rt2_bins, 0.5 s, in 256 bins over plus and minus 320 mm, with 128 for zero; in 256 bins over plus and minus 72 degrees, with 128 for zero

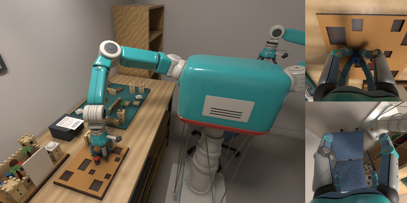R 344 -240 261, 0 0 -100, 0 100 0, 126, tips 0 -73 123, 72 0 123, 0 72 123, -72 0 123. L -344 495 42, -1 0 -100, -71 -70 0, 25, tips 0 19 124, 19 0 123, 0 -19 124, -19 0 123. Base. Camera -759 158 632, 81 22 -54, 27 -96 1

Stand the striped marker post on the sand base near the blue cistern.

0 128 128 128 128 128 128 0 128 128 128 128 128 128 128 128 128 128 128 128 128 128 132 128 128 128 185 128 128 128 127 128 128 128 128 128 128 128 128 128 128 128
